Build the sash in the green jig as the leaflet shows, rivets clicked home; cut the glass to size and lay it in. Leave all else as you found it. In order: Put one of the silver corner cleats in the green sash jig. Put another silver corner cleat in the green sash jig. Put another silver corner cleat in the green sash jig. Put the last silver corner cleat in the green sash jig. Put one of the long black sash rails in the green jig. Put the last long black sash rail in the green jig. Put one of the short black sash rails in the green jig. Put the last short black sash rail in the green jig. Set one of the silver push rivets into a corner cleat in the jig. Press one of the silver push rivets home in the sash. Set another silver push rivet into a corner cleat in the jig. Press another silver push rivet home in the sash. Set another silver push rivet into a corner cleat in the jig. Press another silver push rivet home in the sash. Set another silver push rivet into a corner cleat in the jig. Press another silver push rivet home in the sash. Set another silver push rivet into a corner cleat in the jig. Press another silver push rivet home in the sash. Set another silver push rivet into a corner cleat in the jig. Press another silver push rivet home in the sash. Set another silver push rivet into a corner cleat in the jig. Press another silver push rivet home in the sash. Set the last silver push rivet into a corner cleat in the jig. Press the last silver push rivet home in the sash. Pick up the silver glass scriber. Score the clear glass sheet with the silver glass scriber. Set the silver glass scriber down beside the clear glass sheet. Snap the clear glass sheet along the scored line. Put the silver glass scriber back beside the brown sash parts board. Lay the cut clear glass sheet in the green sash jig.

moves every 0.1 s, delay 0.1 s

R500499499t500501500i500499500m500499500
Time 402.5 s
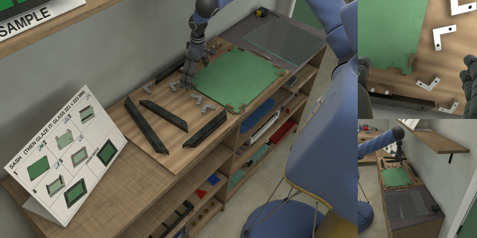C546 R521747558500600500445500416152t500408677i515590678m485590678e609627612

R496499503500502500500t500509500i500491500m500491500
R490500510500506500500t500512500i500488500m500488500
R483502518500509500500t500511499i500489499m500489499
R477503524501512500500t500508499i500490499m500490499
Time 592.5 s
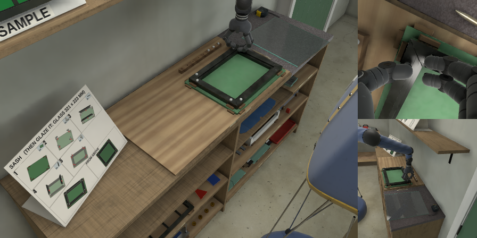C546 R577762629499600500592501461015t500481656i515520660m485519660e670628599

R500491498
R488487499t500492506
R469490499t500496502
R457495498t500502498
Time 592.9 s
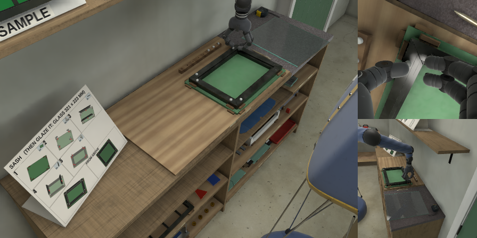C546 R573759630499600500592501461025t500474663i515521660m485521660e665627599

R453499498t500504496
R453501498e449503496
R454501499e449503494
R459502499
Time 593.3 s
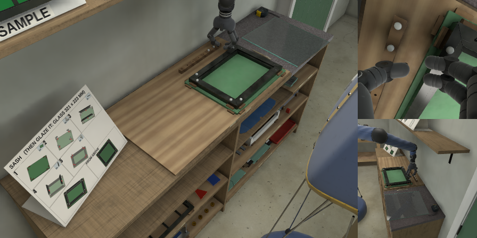C546 R552760630500600499592500461021t500477659i515521660m485521660e643627598

R469506499
R480509499
R492511499
R499511498
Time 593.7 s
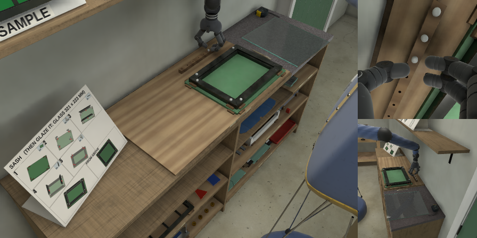C546 R540763630500600499592499461021t500477659i515521660m485521660e632630596

R502509499
R501504499
hold
hold
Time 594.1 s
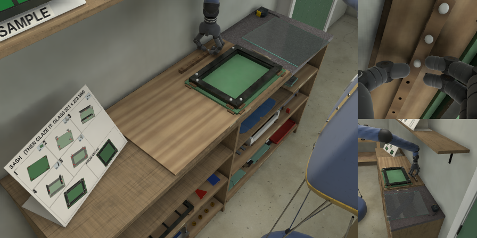C546 R540767630500600500592500461021t500477659i515521660m485521660e632632596

Rt500504500i500496500m500496500
Ri500495500
Rt500504500m500496500
Rt500504500i500495500m500495500
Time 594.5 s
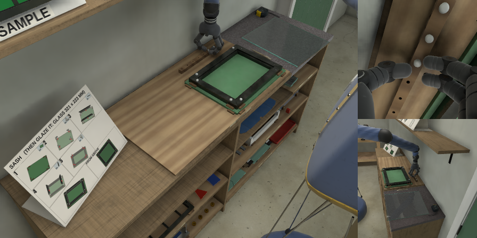C546 R540767630500600500592500461015t500480659i515517660m485518660e632632596

Ri500495500
Rt500504500i500495500m500495500
Rt500504500i500495500m500495500
Rt500504500i500495500
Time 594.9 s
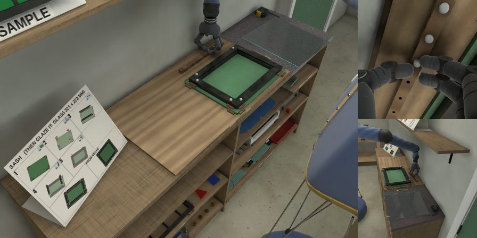C546 R540767630500600500592500461005t500484659i515512660m485512660e632632596

Rt500504500i500500499m500495500
Rt500501499i500499499m500501500
Rm500501500
Ri500498499
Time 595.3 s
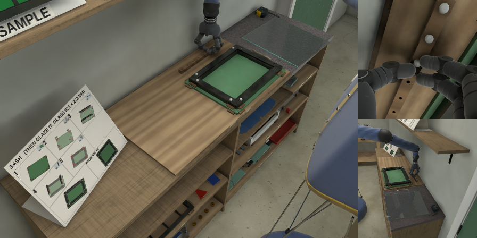C546 R540767630500600500592500461003t500485659i515512660m485509660e632632596

hold
R500498499i500498500
R500496499
R501492498
R501486498i500497499m500499500
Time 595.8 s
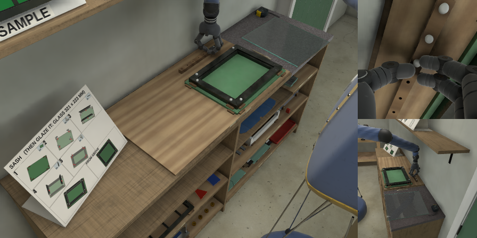C546 R540766630500600500592500461004t500485659i515512661m485510660e633631596

R501477499
R505472499
R522478497
R539487496t500502499e535493506
